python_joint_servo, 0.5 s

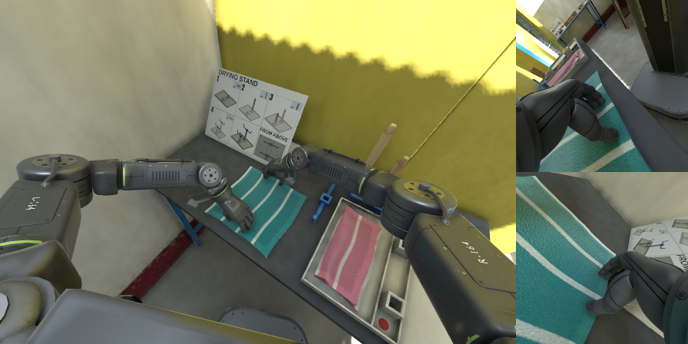R joints 69 10 -94 55 94 -37 -28, 592 42 15, 0 0 -100, 42 91 0, 50, tips 12 8 104, 18 70 106, 3 70 105, -11 71 102, -23 73 92. L joints 68 49 -101 101 110 -52 -79, 389 135 14, 0 -1 -100, 42 91 0, 49, tips 13 -8 104, 18 -70 105, 3 -70 105, -11 -71 102, -23 -73 92. Torso joints 745. Base. Camera 129 15 610, 63 12 -77, 19 -98 0
right.servo_j([1.197, 0.179, -1.645, 0.962, 1.643, -0.649, -0.492])
right.gripper.move(0.050)
right.move_thumb(0.012, 0.008, 0.104)
right.move_index(0.018, 0.070, 0.106)
right.move_middle(0.003, 0.070, 0.105)
right.move_ring(-0.011, 0.071, 0.102)
right.move_little(-0.023, 0.073, 0.092)
left.servo_j([1.188, 0.862, -1.758, 1.760, 1.912, -0.908, -1.381])
left.gripper.move(0.049)
left.move_thumb(0.013, -0.008, 0.104)
left.move_index(0.018, -0.070, 0.105)
left.move_middle(0.003, -0.070, 0.105)
left.move_ring(-0.011, -0.071, 0.102)
left.move_little(-0.023, -0.073, 0.092)
torso.move(0.745)
base.move(0.000, 0.000, 0.000)

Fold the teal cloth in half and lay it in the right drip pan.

right.servo_j([1.191, 0.173, -1.642, 0.948, 1.646, -0.651, -0.504])
right.gripper.move(0.038)
right.move_thumb(0.013, 0.018, 0.104)
right.move_index(0.018, 0.066, 0.105)
right.move_middle(0.003, 0.067, 0.105)
right.move_ring(-0.011, 0.065, 0.102)
right.move_little(-0.023, 0.067, 0.092)
left.servo_j([1.183, 0.857, -1.758, 1.750, 1.912, -0.907, -1.387])
left.gripper.move(0.039)
left.move_thumb(0.013, -0.017, 0.104)
left.move_index(0.017, -0.065, 0.105)
left.move_middle(0.003, -0.068, 0.105)
left.move_ring(-0.011, -0.065, 0.102)
left.move_little(-0.023, -0.066, 0.092)
